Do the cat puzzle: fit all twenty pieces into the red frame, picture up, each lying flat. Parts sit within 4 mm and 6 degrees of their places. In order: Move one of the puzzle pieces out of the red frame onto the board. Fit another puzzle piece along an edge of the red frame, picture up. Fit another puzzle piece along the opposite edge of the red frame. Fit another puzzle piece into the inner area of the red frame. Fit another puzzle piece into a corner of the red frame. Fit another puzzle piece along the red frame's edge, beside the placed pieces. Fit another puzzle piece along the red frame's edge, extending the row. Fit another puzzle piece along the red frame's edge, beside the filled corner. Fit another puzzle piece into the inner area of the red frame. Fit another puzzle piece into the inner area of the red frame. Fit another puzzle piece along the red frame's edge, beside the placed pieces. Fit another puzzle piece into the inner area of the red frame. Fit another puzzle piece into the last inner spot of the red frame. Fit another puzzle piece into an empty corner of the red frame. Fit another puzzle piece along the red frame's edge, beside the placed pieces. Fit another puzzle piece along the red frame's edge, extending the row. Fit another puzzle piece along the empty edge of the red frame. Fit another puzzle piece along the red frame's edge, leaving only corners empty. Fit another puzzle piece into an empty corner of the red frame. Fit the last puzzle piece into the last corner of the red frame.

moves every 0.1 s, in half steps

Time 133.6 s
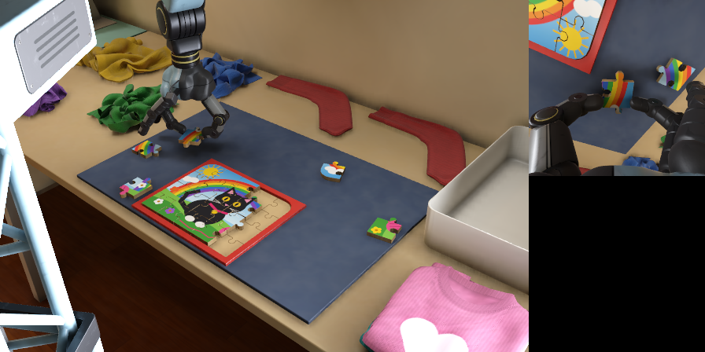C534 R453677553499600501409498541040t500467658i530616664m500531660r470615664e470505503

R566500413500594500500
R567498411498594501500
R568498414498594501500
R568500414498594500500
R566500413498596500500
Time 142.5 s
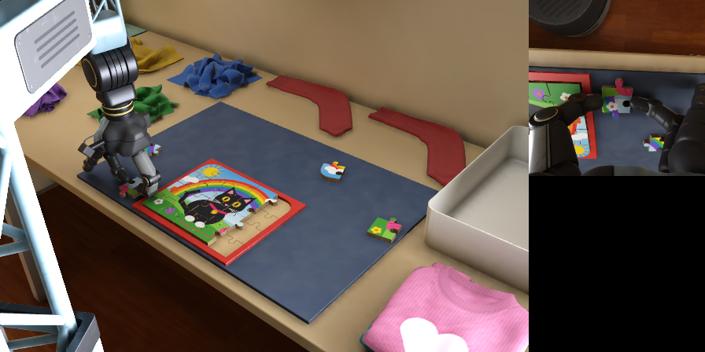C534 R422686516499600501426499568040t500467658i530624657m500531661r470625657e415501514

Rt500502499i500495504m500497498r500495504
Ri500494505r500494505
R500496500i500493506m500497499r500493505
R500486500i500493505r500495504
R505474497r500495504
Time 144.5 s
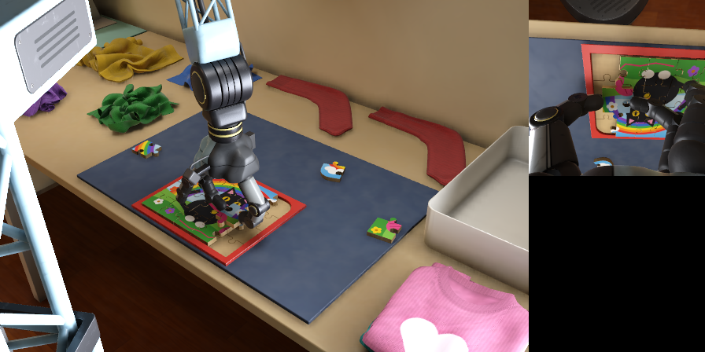C534 R478680480499600501426499568040t500467658i530613666m500531660r470613666e454501508

R524514487e515520497
R510506494e502510500
hold
hold
hold
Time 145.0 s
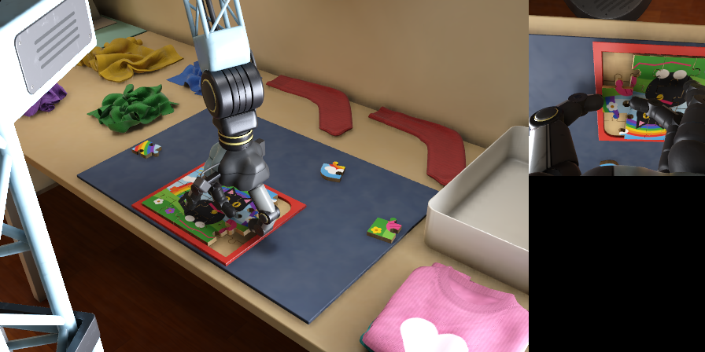C534 R482681478499600501426499568040t500467658i530613666m500531660r470613666e456503508

hold
hold
R500504498
R503508497502500500500
R502512499
R500510500
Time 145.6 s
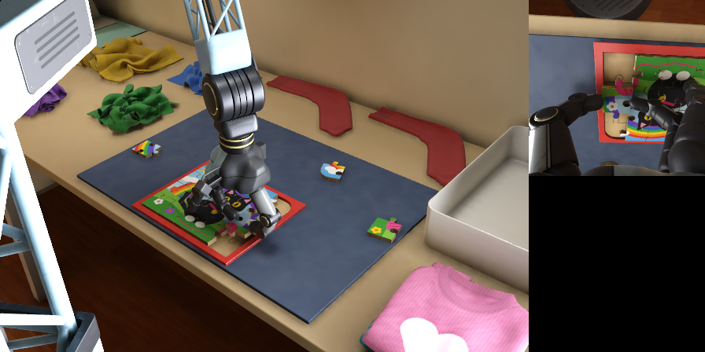C534 R482683477499600501426499568040t500467658i530613666m500531660r470613666e457505508

R500510502
R500508500m500498499
R500508500t500501500m500499500
R500506500t500499500m500501500
R500504500
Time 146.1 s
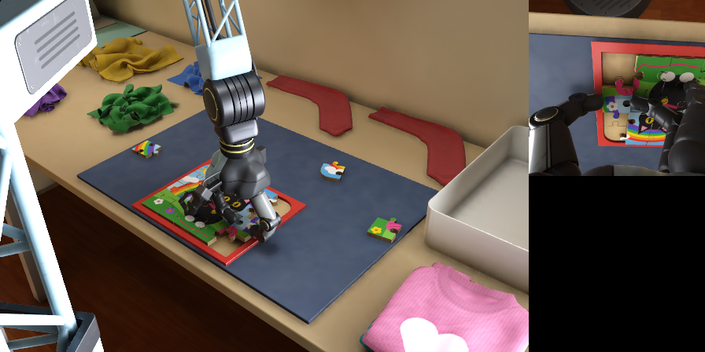C534 R482685478499600502426498568041t500467658i530613666m500531660r470613666e457508508

Rt500498500m500502500
Rt500498500m500502500
Rt500497500m500503500
Rm500502500
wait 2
R500494500i500499501
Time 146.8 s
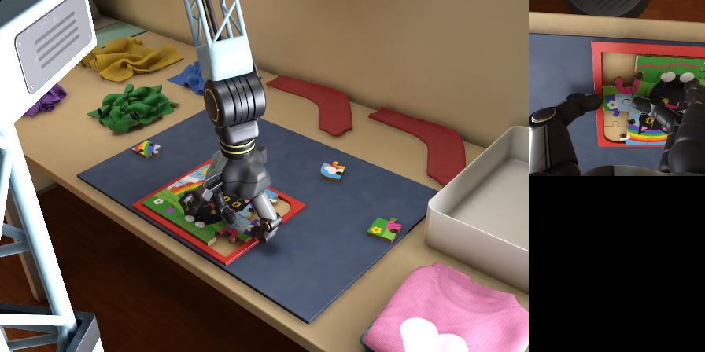C534 R482685477499600502426498568047t500464658i530613665m500534661r470613666e457508508

R500486500
R497478505500496500500i500501500r500501499
R491472512500492500500i500506496r500506496
R479472526500484500500i500509493r500508494
R467478541498474500500i500509493r500508494
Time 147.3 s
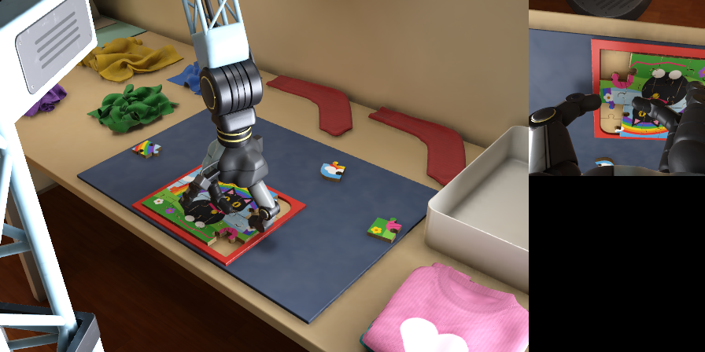C534 R480680480499600502422498563047t500464658i530617663m500534661r470618662e454502509

R451486564498462500500r500506495
R439490580500454500500i500504497
R431496590500446500500r500503498
R427498596500442500500
R427500597500442500500e449484506
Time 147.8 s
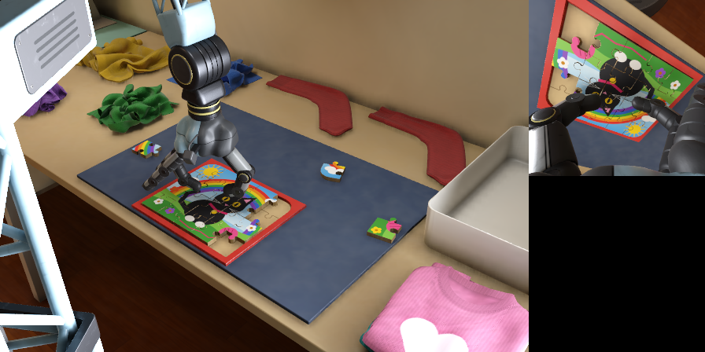C534 R466677498499600501405498530047t500464658i530625657m500534661r470625657e438496512

R427500596500444500500e473486502
R436500587500450500500e475492502
R444498579500454500500e443500507
R445500575500454500500e407512510
R436500583500450500500
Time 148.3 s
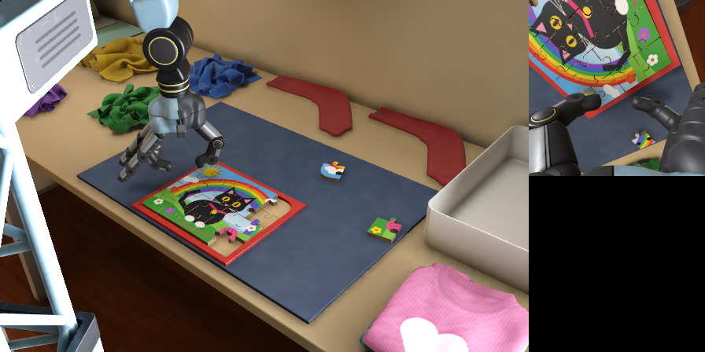C534 R448677522499600500402498479047t500464658i530624657m500534661r470625657e424495513

R431500590500448500500
R430500594500444500500
R430502594500444500500
R434506587500448500500
R443510575502456500500
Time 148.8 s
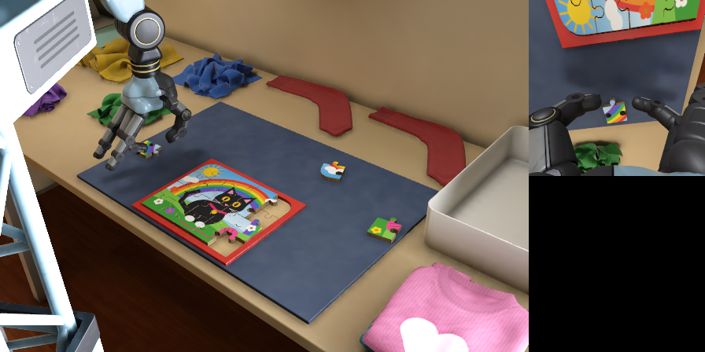C534 R430678546499600498424498436047t500464658i530624657m500534661r470625657e395504513

R458514556502466500500
R472514538502478500500
R485510519502488500500
hold
R502500500
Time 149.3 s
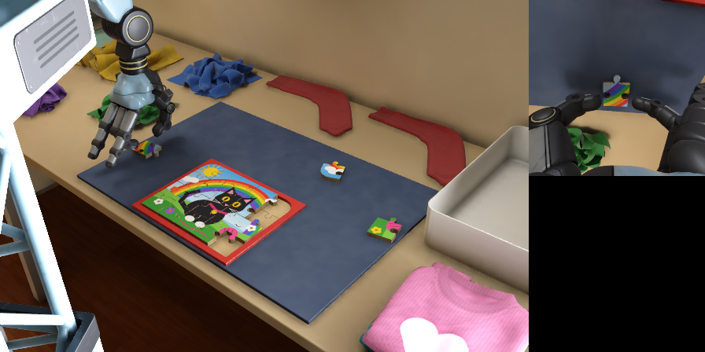C534 R423681555499600498437498422047t500464658i530624657m500534661r470625657e390510512

R500500500
hold
hold
hold
R502510499
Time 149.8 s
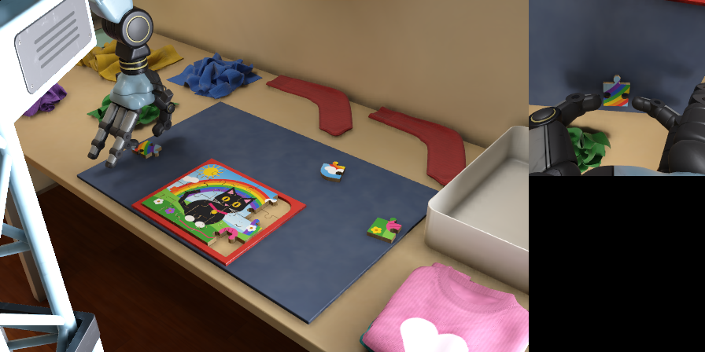C534 R423681555499600499437498422047t500464658i530624657m500534661r470625657e390510512

R502520499
R502524499
R500522500t500501500m500499500
R500516500t500504500m500496500
R500510498
